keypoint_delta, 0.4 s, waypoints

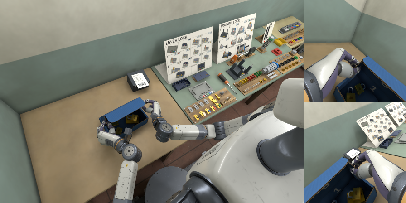R 41 795 472, -75 47 47, 48 -11 87, 0, tips 18 41 124, 25 56 126, 7 53 125, -10 43 56, -22 42 51. L -139 794 344, -19 48 86, 98 11 16, 0, tips 18 -39 124, 26 -55 127, 6 -51 125, -10 -43 56, -22 -42 51. Base. Camera 934, 10 84 53, 99 -12 0

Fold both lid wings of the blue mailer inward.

R503515495497495498496495499t499518492i495485494m499491495r499500500l501499500 L502514496505498503505497504t501480491i495517493m499507496r500500500l501500500 B500500500
